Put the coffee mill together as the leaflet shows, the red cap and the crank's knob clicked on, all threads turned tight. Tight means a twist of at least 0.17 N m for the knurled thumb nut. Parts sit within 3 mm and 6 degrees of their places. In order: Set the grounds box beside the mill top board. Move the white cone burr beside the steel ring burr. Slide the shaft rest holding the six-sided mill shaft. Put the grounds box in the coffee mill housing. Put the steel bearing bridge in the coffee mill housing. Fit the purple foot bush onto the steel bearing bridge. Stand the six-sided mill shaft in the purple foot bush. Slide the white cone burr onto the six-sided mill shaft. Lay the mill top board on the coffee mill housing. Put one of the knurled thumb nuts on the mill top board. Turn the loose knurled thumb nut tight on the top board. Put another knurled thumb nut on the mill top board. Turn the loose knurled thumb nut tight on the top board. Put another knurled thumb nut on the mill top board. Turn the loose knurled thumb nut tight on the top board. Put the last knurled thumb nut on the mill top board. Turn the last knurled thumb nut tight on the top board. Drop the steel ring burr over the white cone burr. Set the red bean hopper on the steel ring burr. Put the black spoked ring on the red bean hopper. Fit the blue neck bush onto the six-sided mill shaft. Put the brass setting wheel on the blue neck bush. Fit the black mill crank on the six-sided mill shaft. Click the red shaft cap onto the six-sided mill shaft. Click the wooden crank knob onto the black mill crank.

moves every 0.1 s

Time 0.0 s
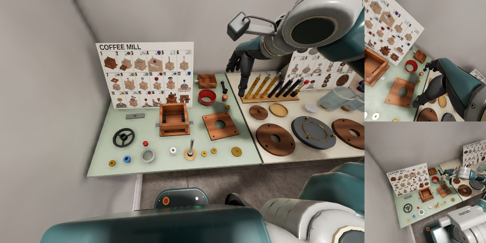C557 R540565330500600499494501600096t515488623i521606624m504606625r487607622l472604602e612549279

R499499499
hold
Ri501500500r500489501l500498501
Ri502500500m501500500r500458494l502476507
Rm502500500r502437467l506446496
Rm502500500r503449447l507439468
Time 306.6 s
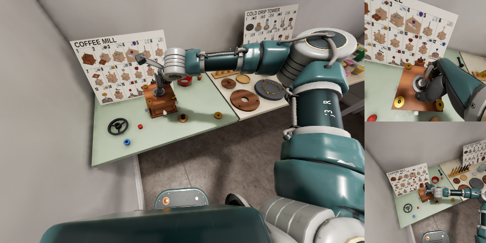C557 R472599361465594497494500600044t516506625i515585625m506544565r490542557l478541551e569540316

R499482499m500499507r500499505l501499504
R499490499m500500506l501499506
R499496499r500500502
Rm500500502r500500502l500499504
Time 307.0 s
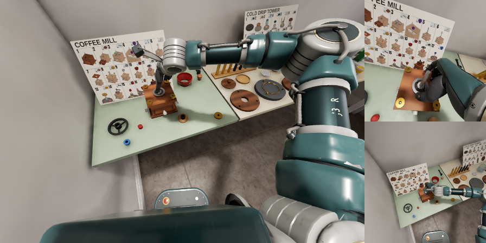C557 R472594361465594497494501600044t515506625i515586625m506543573r490541562l479540557e569537315

Rm500500501r500500502l500500502
Rm500500501r500500502l500500501
Rr500500502
hold
Rr500500502
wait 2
Rt500498500i501503500m500500504
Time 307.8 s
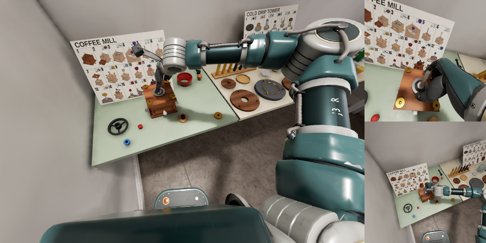C557 R472594361465594497494500600044t515506625i515587625m506543574r490541566l478539559e569537315

Rt500493501i503510501m499505523
Rt500486500i506514500m499523542
Rt500485498i507515498m500555544
Rt500489498m501556527
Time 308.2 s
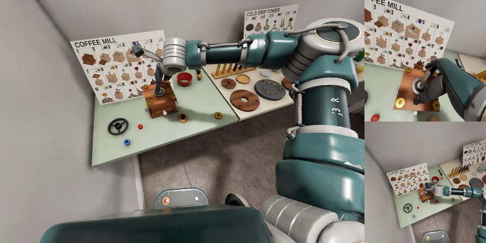C557 R472594361465594497494501600084t515491624i522603625m505579623r490541566l478539559e569537315

Ri503505499m501537508
Rm501516500
hold
R500500501
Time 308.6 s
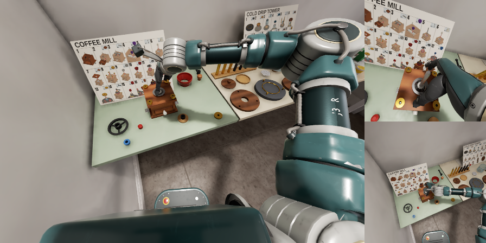C557 R472594361465594497494501600096t515488623i524606624m506605625r490541566l478539559e569537315

R507500511500503499500
R515501523500505497500m500501500
R523503536500509495500
R527505544500513494500e494500502
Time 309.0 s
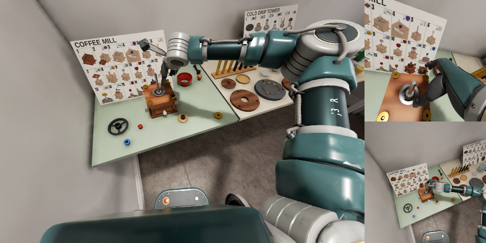C557 R479595372469595500503501600096t515488623i524606624m506606626r490541566l478539559e570537315

R529507548500515492500e488499504
R530508548500516491500e483501506
R530511547499517491500e479506508
R530516546499518492500e476510509
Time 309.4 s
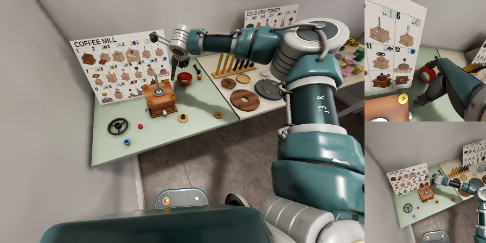C557 R492599392481598504526501597096t515488623i524606624m506606626r490541566l478539559e563538317

R528523543498516493500e472516511
R525529539498514493500e470521510
R519531530499510494500e474521507
R512527519500507497500
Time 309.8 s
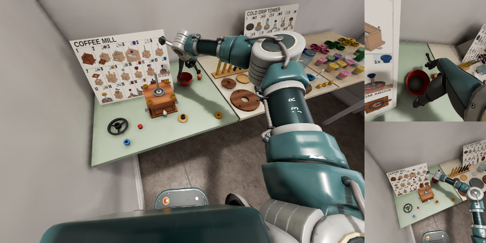C557 R502611407490599504543501591096t515488623i524606624m506606626r490541566l478539559e553544321

R505517508
R501510501
R499503499501500499500
hold
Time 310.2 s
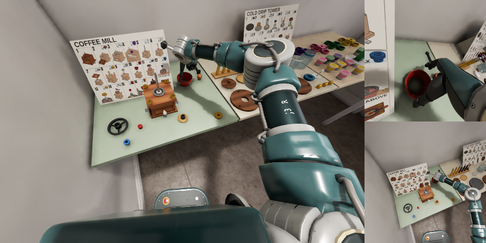C557 R503615408491599504544500590096t515488623i524606624m506606626r490541566l478539559e550548321

hold
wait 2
R499505499
R499511498500500501500
R500515498
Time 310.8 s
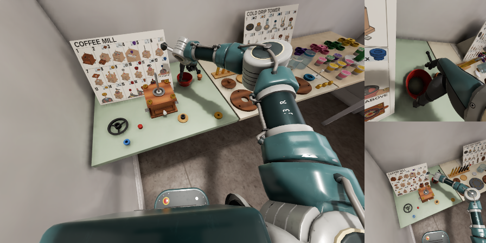C557 R503617408491599504544500590096t515488623i524606624m506606626r490541566l478539559e550549322

R500513499
R499509499
R499505499
hold
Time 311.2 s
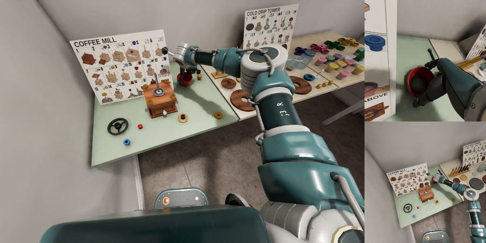C557 R503621408490599504544500590096t515488623i524606624m506606626r490541566l478539559e550552322

hold
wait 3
R499498498
hold
hold
